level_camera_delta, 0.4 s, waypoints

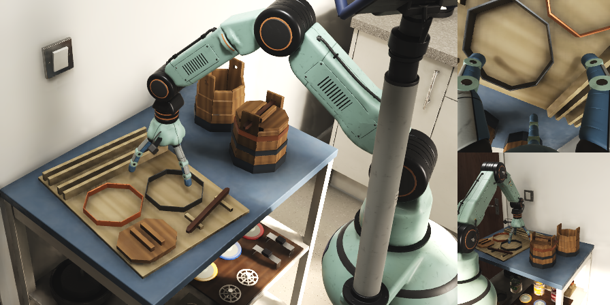R -88 1022 1260, 0 100 0, -69 0 72, 142, tips 0 -88 144, 75 43 144, -75 44 144. Base. Camera 1079, 5 61 79, 100 -7 0

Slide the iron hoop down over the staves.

R514501471500447501500t500500500i500500500m500500500 B500500500
